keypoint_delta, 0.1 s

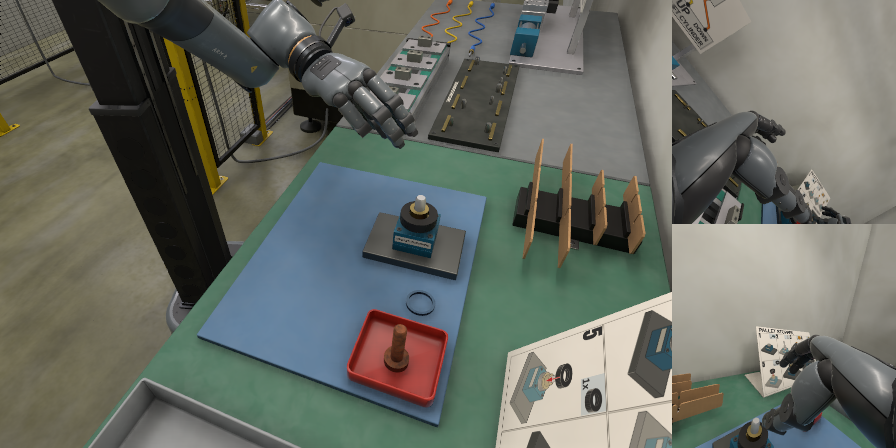R 66 299 494, 61 74 -28, 18 -47 -86, 69, tips 17 4 124, 27 89 125, 6 90 124, -13 40 66. L 83 224 1069, -6 -17 -98, -100 0 6, 96, tips 17 13 122, 29 -106 124, 6 -107 125, -18 -107 121. Base. Camera 1379, -2 69 72, 100 3 0

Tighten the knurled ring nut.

done
